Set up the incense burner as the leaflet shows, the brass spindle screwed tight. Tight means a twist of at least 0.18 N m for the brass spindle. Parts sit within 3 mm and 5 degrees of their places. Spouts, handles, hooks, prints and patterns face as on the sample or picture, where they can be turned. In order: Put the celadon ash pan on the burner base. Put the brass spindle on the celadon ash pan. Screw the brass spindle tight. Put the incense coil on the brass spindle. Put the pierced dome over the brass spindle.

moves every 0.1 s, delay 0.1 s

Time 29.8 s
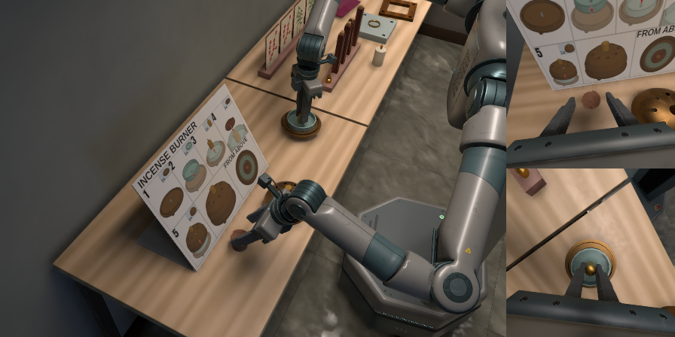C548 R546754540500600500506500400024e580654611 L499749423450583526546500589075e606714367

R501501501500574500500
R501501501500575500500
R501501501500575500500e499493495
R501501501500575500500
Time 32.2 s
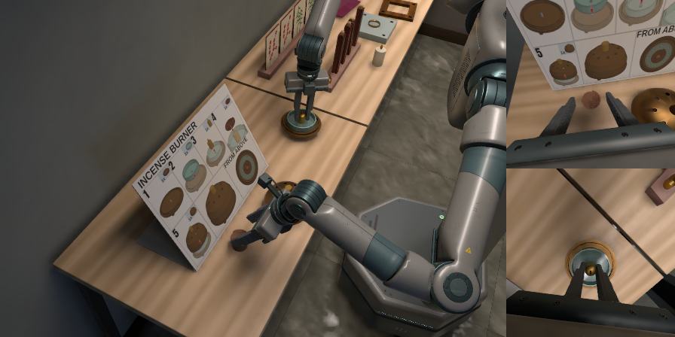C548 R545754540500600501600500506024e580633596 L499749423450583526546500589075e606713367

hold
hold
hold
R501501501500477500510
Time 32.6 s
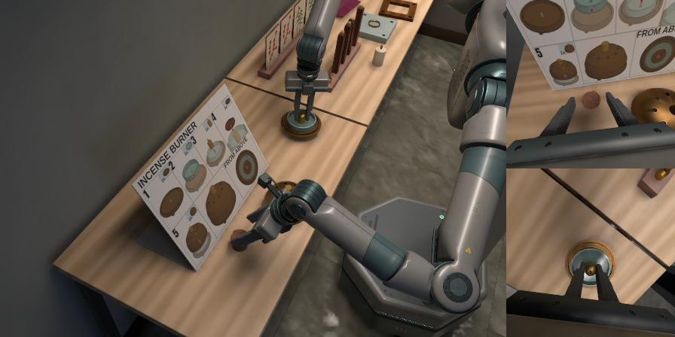C548 R545754540500600501600500502024e580632595 L499749423450583526546500589075e606713367

R501500501500454500507
R501500501500437500500
R501498500499430500500e499516513
R502498500500428500500
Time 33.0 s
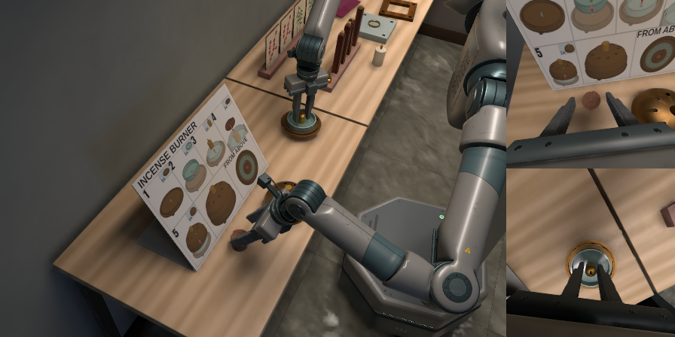C548 R545755540500600500582500557031e580637599 L499749423450583526546500589075e606713367

R502498500500428500500
R501499500500428500500
R501500501500428500500
R501500501500427500500e499515509
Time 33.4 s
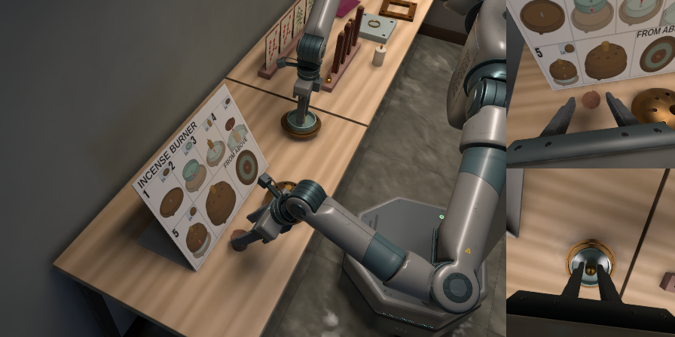C548 R545754540500600501516499599031e580641603 L499749423450583526546500589075e606714367

R501499501499427500500
R501499501500427500500
R501499500499428500500
R501500500500428500500e499512504
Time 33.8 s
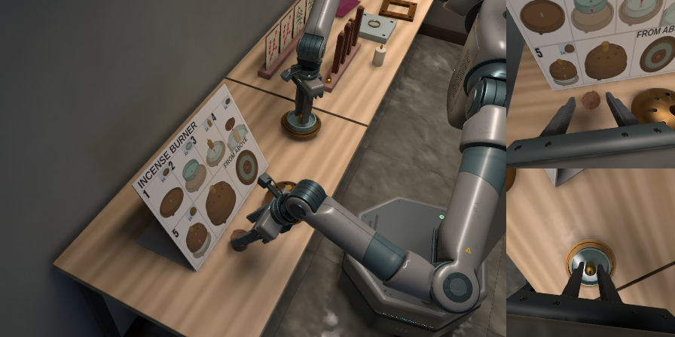C548 R545755540500600500439500579031e580646606 L499749423450583526546500589075e606713367

R501499501500428500500
R502499501500427500500
R502499501500427500500
R501499500499427500500e499510502
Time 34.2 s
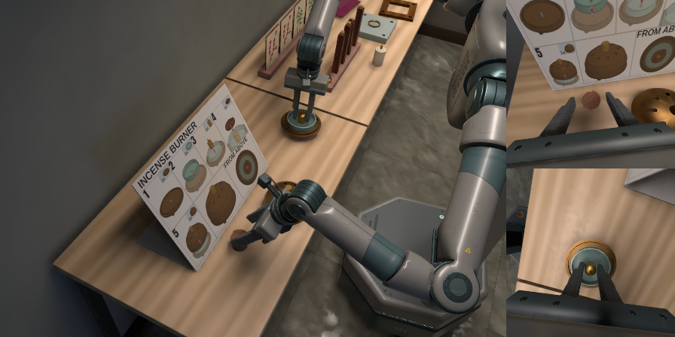C548 R545754540500600500401500510031e580649608 L499749423450583526546500589075e606713367

R501499500500427500500
R501500500500427500500
R501499500500428500500
R501499501500428500500e500508503
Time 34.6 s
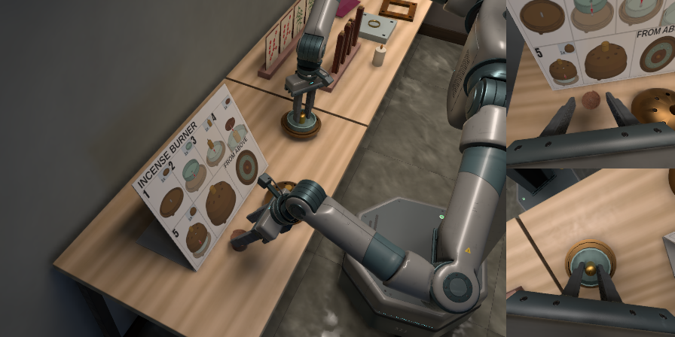C548 R545755539500600500424500435031e580652609 L499749423450583526546500589075e606714367

R501499502500428500500
R501499501500427500500
R502499500500427500500e499507500
R502499500500427500500
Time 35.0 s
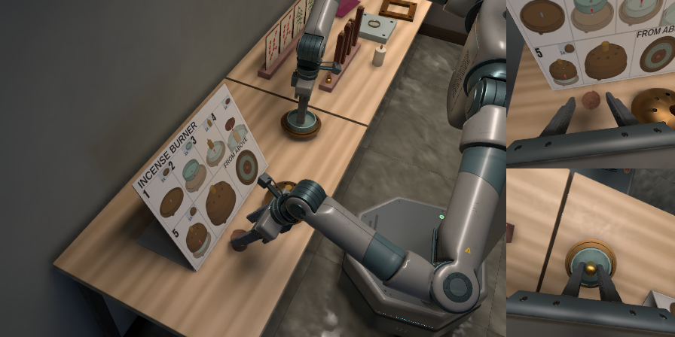C548 R545754540500600500495500400031e580654611 L499749423450583526546500589075e606713367

R501499501500430500500
R501500501500442500500
R501499501500462500481
R501500500500498500500e499499497
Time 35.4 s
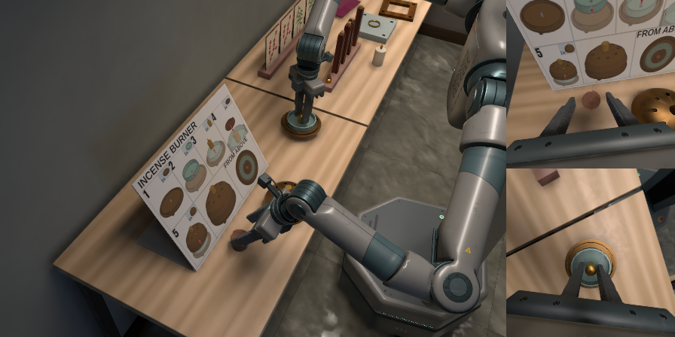C548 R545755540501600500559500419025e580656611 L499749423450583526546500589075e606713367

R501499501500534500500
R501500500500558500500
R501501500500570500500
R501502501500573500500
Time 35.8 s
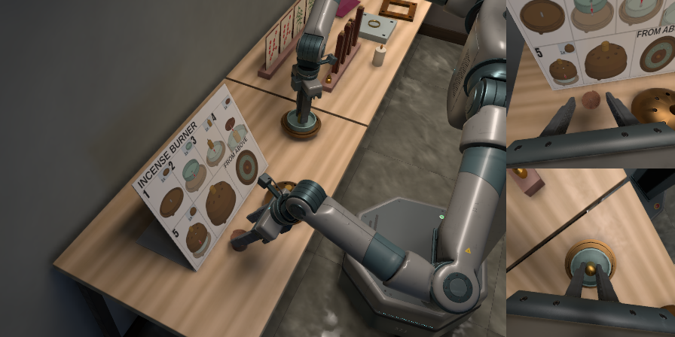C548 R545755540500600500515500401025e580654611 L499749423450583526546500589075e606714367

R501502501500574500500e498496494
R501503501500575500500
R501503501500575500500
R501504501500575500500
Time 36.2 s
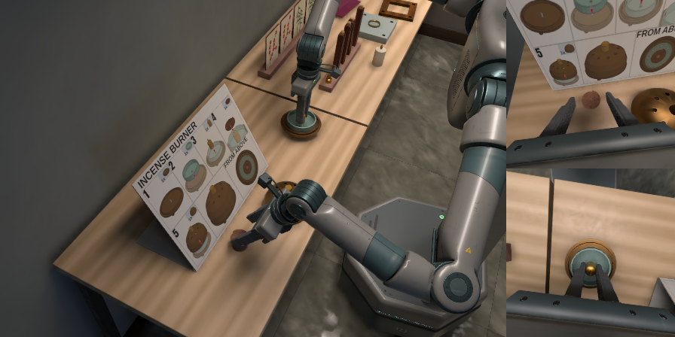C548 R545755540500600500437500423025e580652610 L499749423450583526546500589075e606713367

R501504501500575500500e498495493
R501504501500575500500
R501504501500575500500
R501504501500575500500
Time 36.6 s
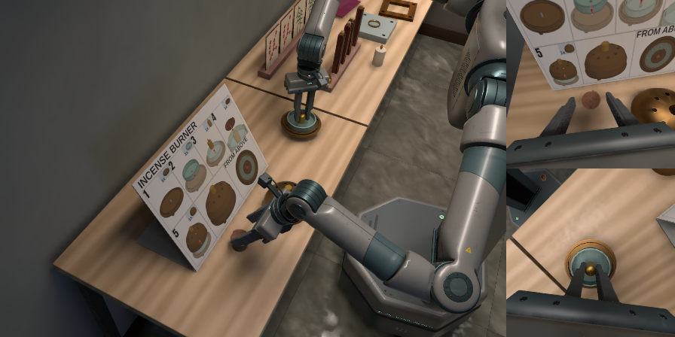C548 R545755540500600500400500495025e580650609 L499749423450583526546500589075e606713367

R501504501500575500500e498494492
R501504501500575500500e498492491
R501504501500575500500e498493491
R501504501500575500500e498494491
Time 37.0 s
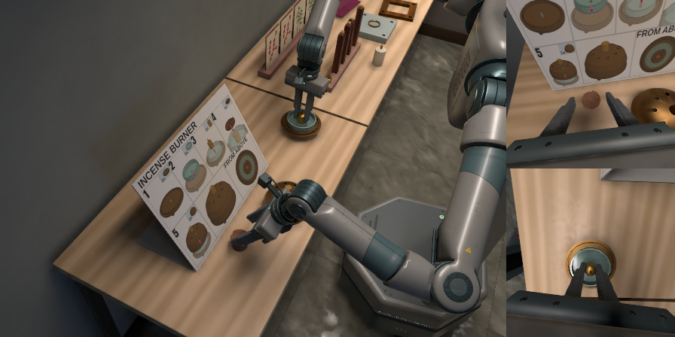C548 R545755540500600500430500571025e580647607 L499749423450583526546500589075e606713367

R502504501500575500500e498493490
R502504501500575500500e498492489
R502504501500574500500e499490490
R502504501500575500500
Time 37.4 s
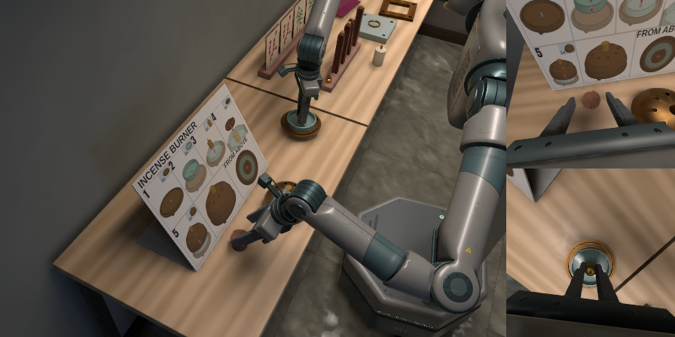C548 R545755540500600500506500600025e580643604 L499749423450583526546500589075e606714367

R502504501500575500500
R502504501500575500500
R502504500500575500500
R502504500500575500500e499488485
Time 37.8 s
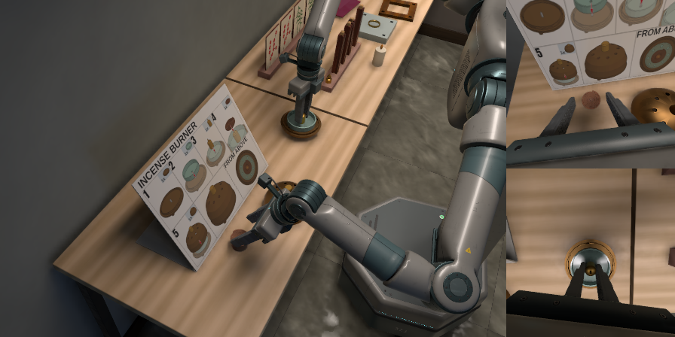C548 R545755540500600500584500554025e580639601 L499749423450583526546500589075e606713367

R501504500500571500500e499487483
R501504500500551500500
R501504500500529500500
hold
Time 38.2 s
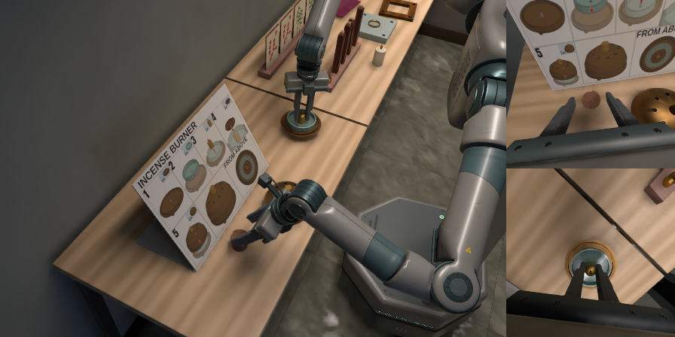C548 R545755540500600500600500504025e580635597 L499749423450583526546500589075e606714367

hold
hold
hold
R501503501500477500510
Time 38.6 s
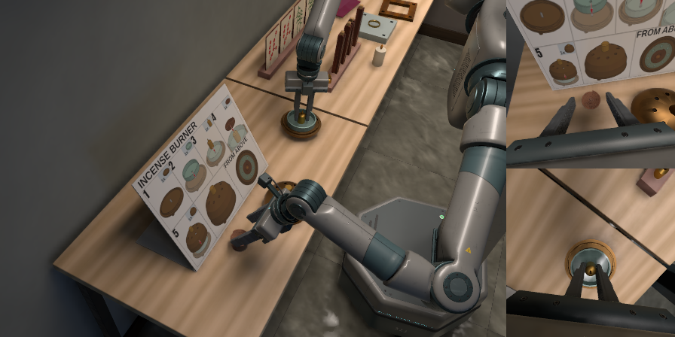C548 R545755540500600500600500500024e580634597 L499749423450583526546500589075e606713367

R501502500500454500507
R501502501500436500500
R501498501500430500500
R502496501500428501500
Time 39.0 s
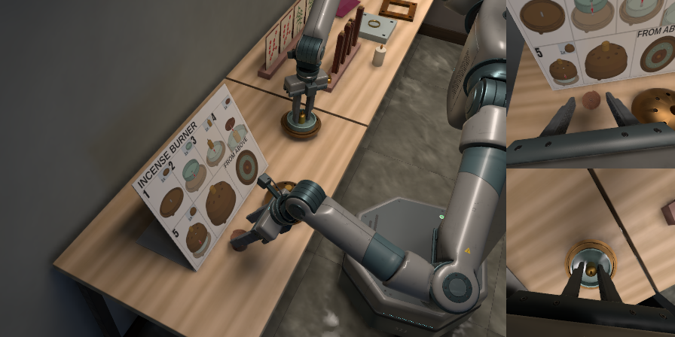C548 R545755540500600501577499564032e579639600 L499749423450583526546500589075e606713367

R502497500499428500500e500513511
R501498500499428500500
R501499501500428500500
R501499501500428500500
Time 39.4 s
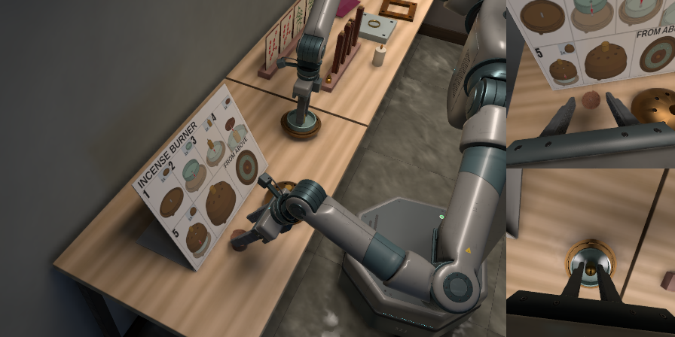C548 R545755540500600500518500598032e579643604 L499749423450583526546500589075e606713367

R501499501500427500500
R502499500500427500500e499513505
R501499500500427500500
R501499500499428500500
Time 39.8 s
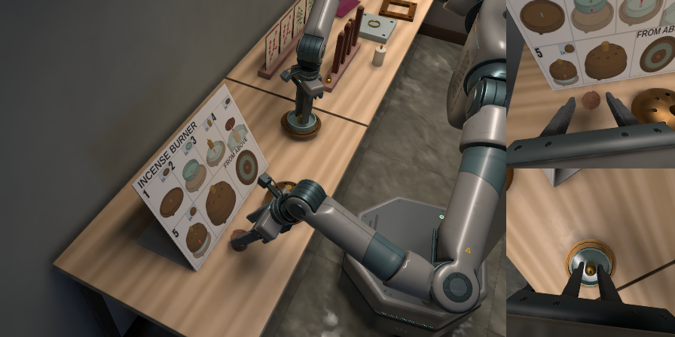C548 R545755540500600501440500580032e580647606 L499749423450583526546500589075e606713367

R501500501499428500500e500510505
R501500501499428500500
R501499500500427500500
R502499500500427500500
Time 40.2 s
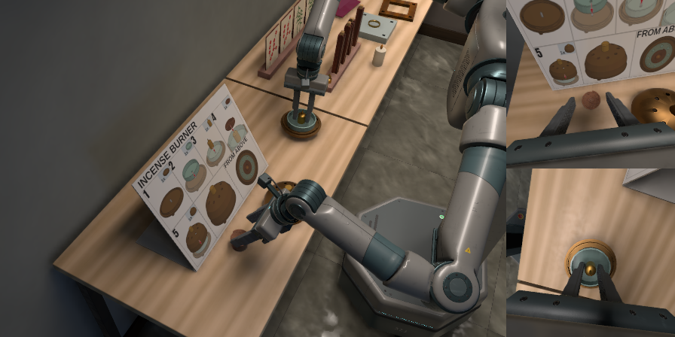C548 R545755540500600500400500502032e580650608 L499749423450583526546500589075e606714367

R502499501500427500500
R501499501500427500500e500508503
R501499501500427500500
R501499501500427500500
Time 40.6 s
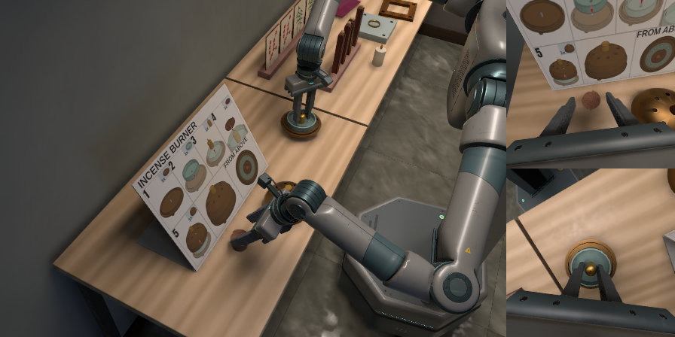C548 R545755540500600500423500436032e580652610 L499749423450583526546500589075e606714367

R501500500500428500500e499507500
R501499500500428500500
R501499501500428500500
R501499501500427500500
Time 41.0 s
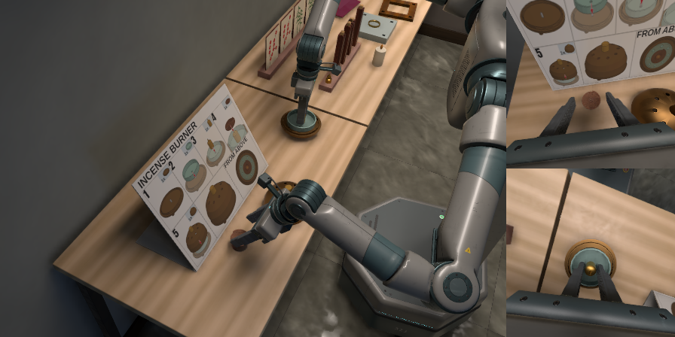C548 R545755540500600500494500400032e580654610 L499749423450583526546500589075e606713367

R501499501500430500500e500507502
R501499500500442500500
R502499500500461500481
R502500500500498500500
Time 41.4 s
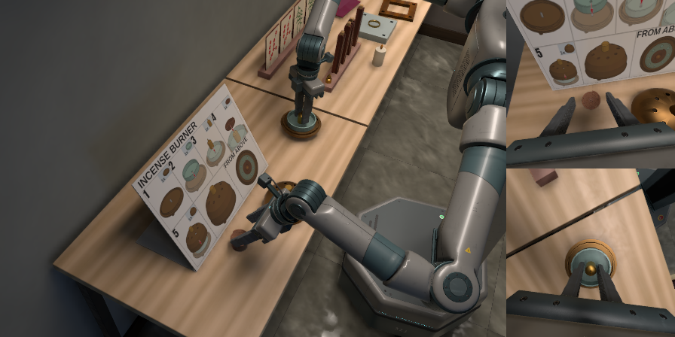C548 R545755540500600500557500418025e580656611 L499749423450583526546500589075e606713367

R501500501500534500500e499498497
R501501501500559500500
R501501501500570500500
R501502501500573500500e499496496
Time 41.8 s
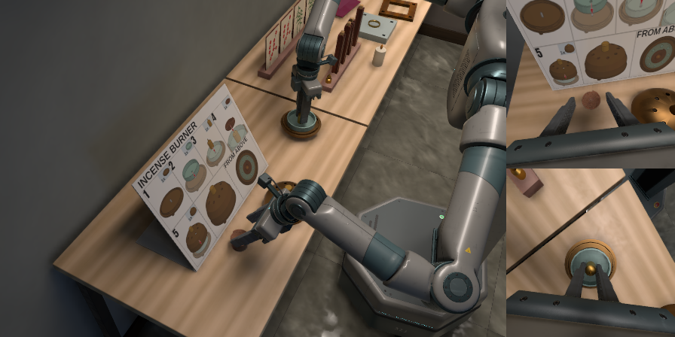C548 R545755540500600500503500400024e580655611 L499749423450583526546500589075e606713367

R501503501500574500500
R501503500500575500500
R501504501500575500500
R501505501500575500500e498497494
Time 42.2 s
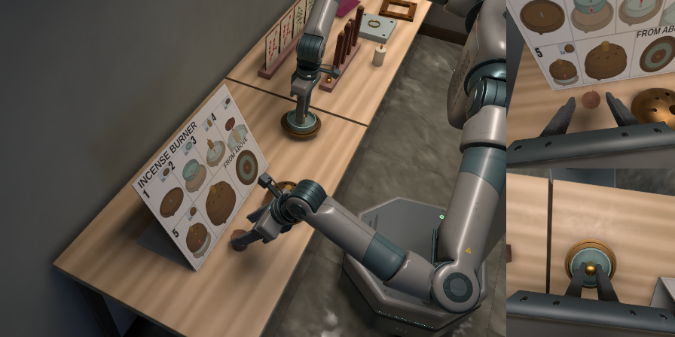C548 R545755540500600500435500424024e580653610 L499749423450583526546500589075e606714367

R501506501500575500500
R501506501500575500500
R501507501500575500500
R501507501500575500500
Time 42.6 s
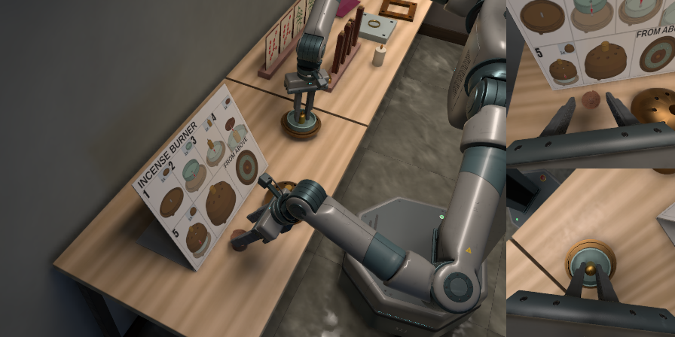C548 R545755540500600500400500507024e580651609 L499749423450583526546500589075e606714367

R501507501500575500500e498496493
R501507501500575500500e498494492
R501507501500575500500e498494492
R501507501500575500500e498495492
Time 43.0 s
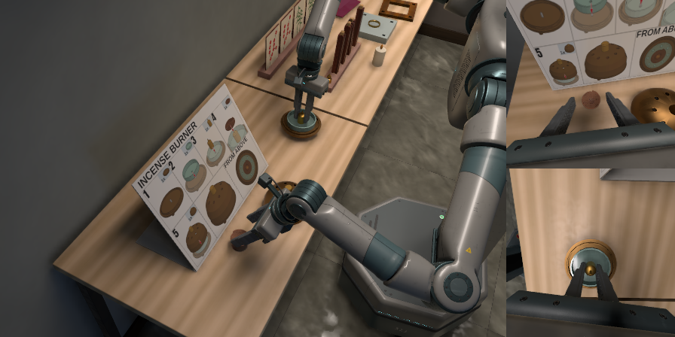C548 R545755540500600500430500572024e580648607 L499749423450583526546500589075e606714367

R501507501500576500500e498495492
R501507501500576500500e498494491
R501507501500575500500
R501507501500575500500
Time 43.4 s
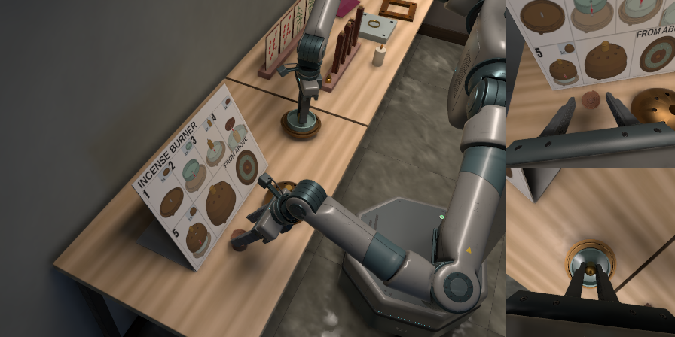C548 R545755540500600500507500600024e580645605 L499749423450583526546500589075e606714367

R501507501500575500500
R501507501500575500500e498492488
R501507501500575500500e498491487
R501507501500575500500e498491486
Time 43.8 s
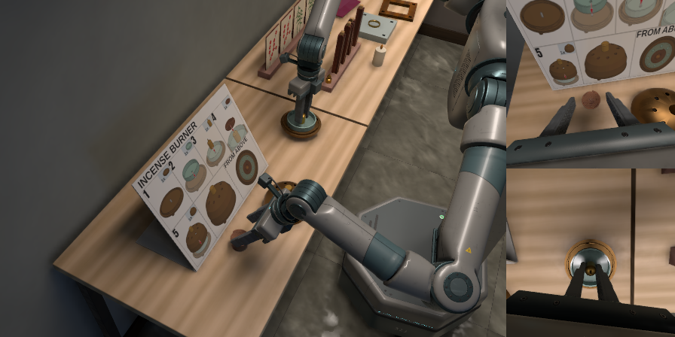C548 R545755540500600500579500562024e579641602 L499749423450583526546500589075e606714367

R501507501500572500500e498492486
R501507501500552500500e498495489
R501507501500530500500
hold
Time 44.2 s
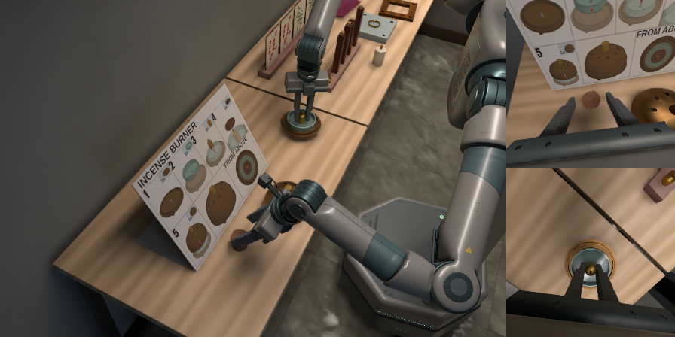C548 R545755540500600501600500503024e579637599 L499749423450583526546500589075e606713367

hold
hold
hold
R501507501500477500510
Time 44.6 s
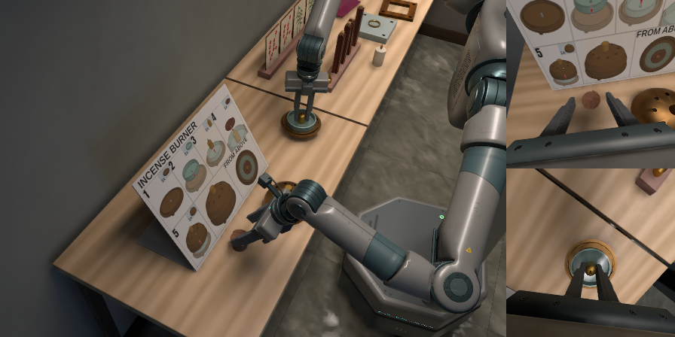C548 R545755540500600501600500500024e579637599 L499749423450583526546500589075e606713367

R501506501500454500507
R501503500500437500500
R501496500499430500500
R502495501500428500500
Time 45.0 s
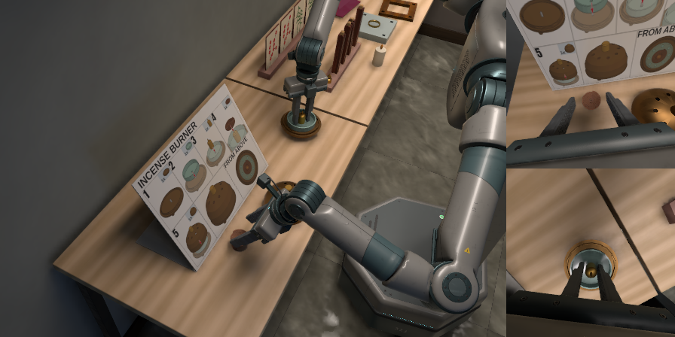C548 R545757540500600501584499554031e579641602 L499749423450583526546500589075e606713367

R502497501500428500500e500512508
R501497501500428500500
R501498500499428500500
R501497500499427500500
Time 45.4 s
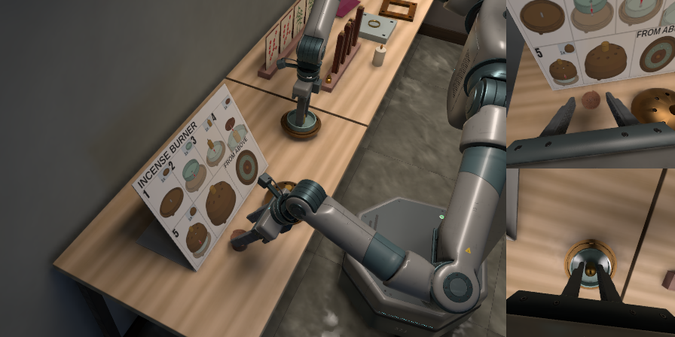C548 R545756540500600501519499598031e579645605 L499749423450583526546500589075e606714367

R501497500499427500500e500510506
R501498501500427501500
R501499500500427501500
R502499501500428500500
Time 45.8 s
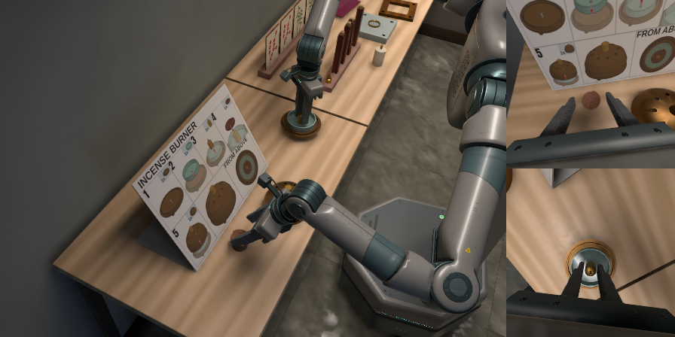C548 R545755540500600500442500581031e580648607 L499749423450583526546500589075e606713367

R501499501500428500500
R501499501500428500500e500509504
R501500500500427500500
R501500500500427500500
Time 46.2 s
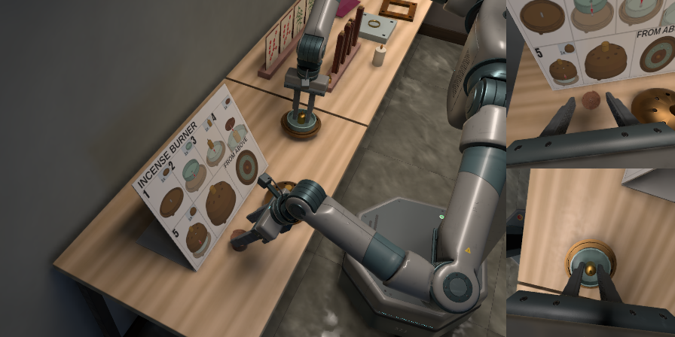C548 R545755540500600500401500514031e580651609 L499749423450583526546500589075e606713367

R501499500500427500500
R501499501500427500500e500506502
R502499501500428500500
R502499500500428500500
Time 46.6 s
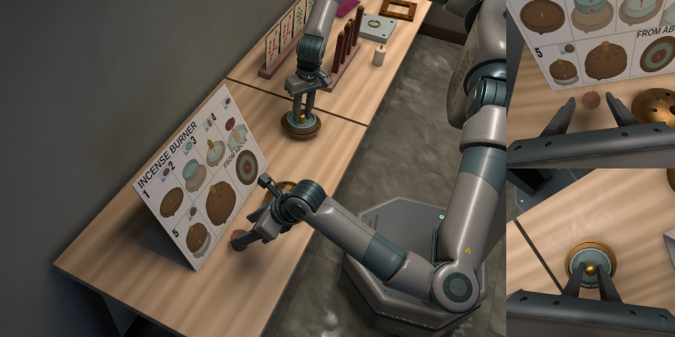C548 R545755540500600500429500430031e580653610 L499749423450583526546500589075e606714367

R501499500500427500500
R501499501500427500500e499508500
R501500501500427500500
R501499501500428500500
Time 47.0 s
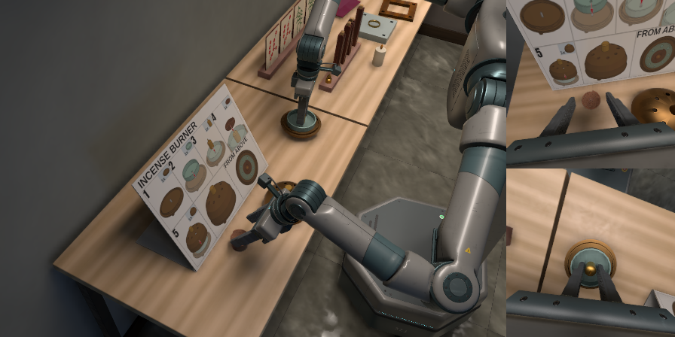C548 R545755540500600500492500400031e580655611 L499749423450583526546500589075e606713367

R501499500500430500500e499505499
R501499501500442500500
R501500501500461500481
R501500501500498500500
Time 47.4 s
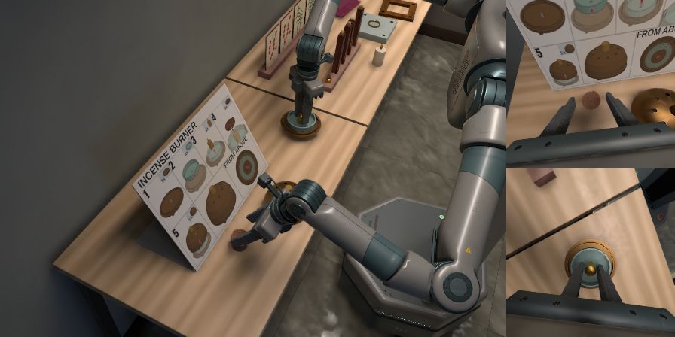C548 R545755540501600500558500418025e580656611 L499749423450583526546500589075e606713367

R501500501500534500500
R501500501500559500500e499498497
R501501501500570500500
R501502501500573500500
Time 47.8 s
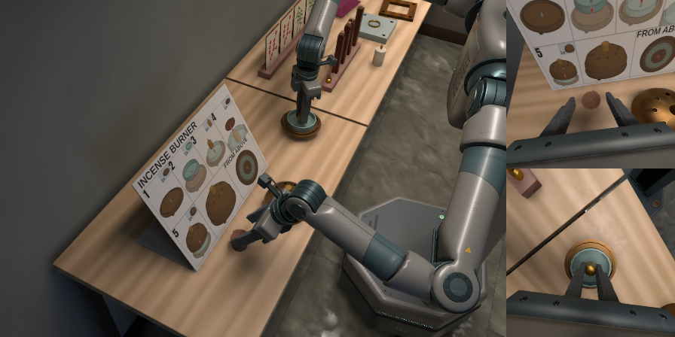C548 R545755540500600500501500400025e580656611 L499749423450583526546500589075e606713367

R501502501500574500500e499495496
R501503501500575500500
R501504501500575500500
R501505501500575500500
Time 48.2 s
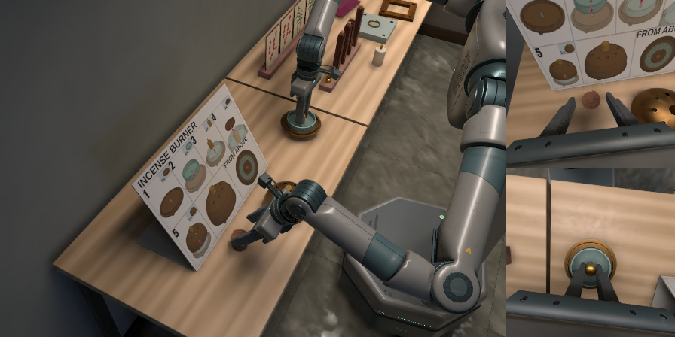C548 R545755540500600499434500425025e580654610 L499749423450583526546500589075e606713367

R501505501500575500500
R501506501500575500500e498497494
R501507501500575500500e498495493
R501507501500575500500
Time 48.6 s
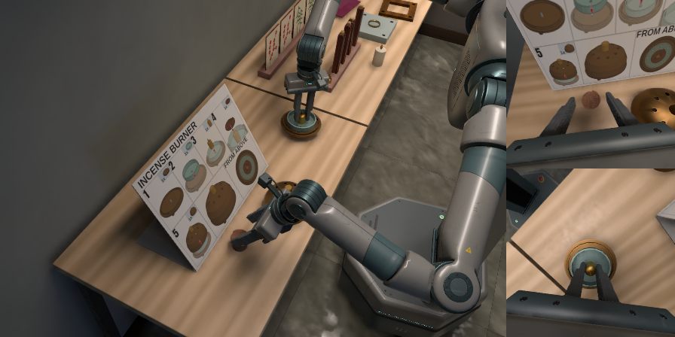C548 R545755540500600500400500499025e580652609 L499749423450583526546500589075e606713367

R501507501500575500500
R501507501500575500500
R501507501500575500500
R501507501500574500500e498495492
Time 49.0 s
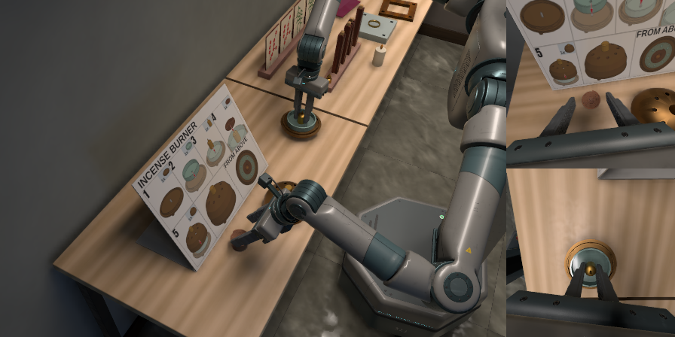C548 R545755540500600500440500580025e580650608 L499749423450583526546500589075e606714367

R501507501500574500500
R501507501500575500500
R501507501500575500500
R501507501500575500500
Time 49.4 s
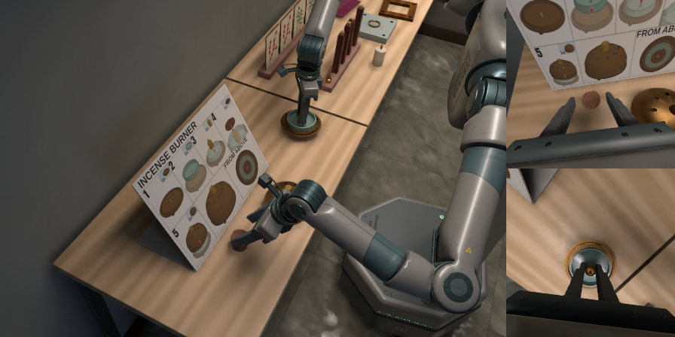C548 R545755540500600500519500598025e579646606 L499749423450583526546500589075e606714367

R501507501500575500500e498493490
R502507501500576500500e498492489
R502507501500573500500e498492489
R503507501500560500500e498495491
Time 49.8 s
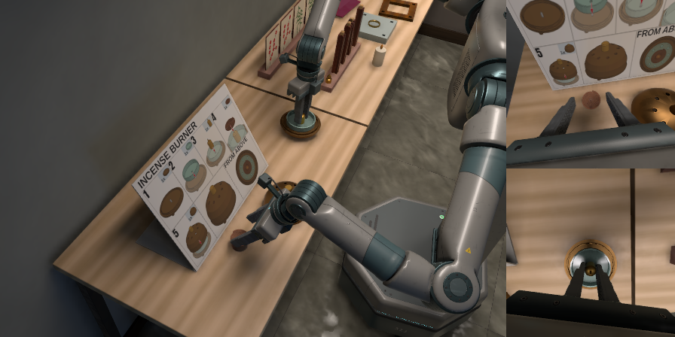C548 R545755540500600500585500553025e579643603 L499749423450583526546500589075e606714367

R503506501500544500500e498498493
R502506501500533499500e498500494
R502506501500528499500e498500493
R502506501500526499500
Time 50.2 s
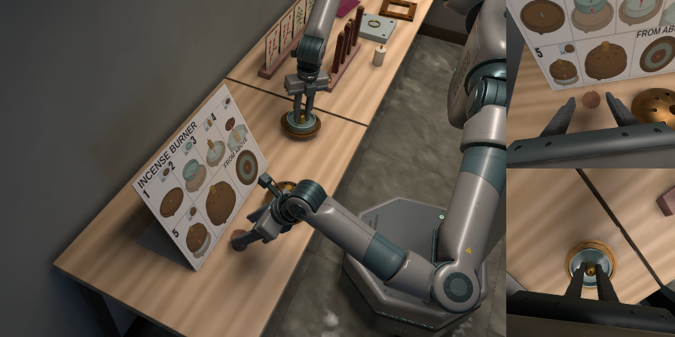C548 R545756540500600500598500520025e579641602 L499749423450583526546500589075e606713367

R502506501500524500500
R502506501500518500500
hold
hold
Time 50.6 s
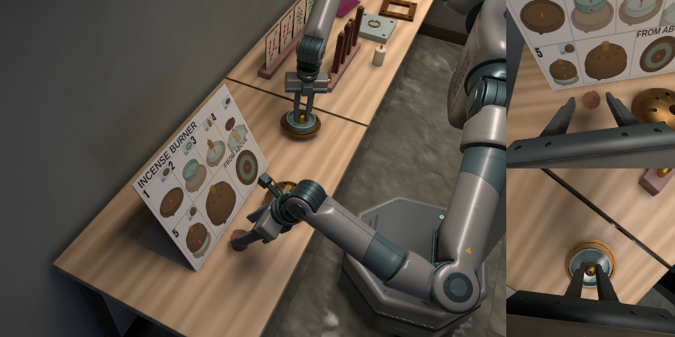C548 R545756540500600500600500499025e579639601 L499749423450583526546500589075e606714367

hold
hold
hold
R502506501500504500500
R502507501500507499500
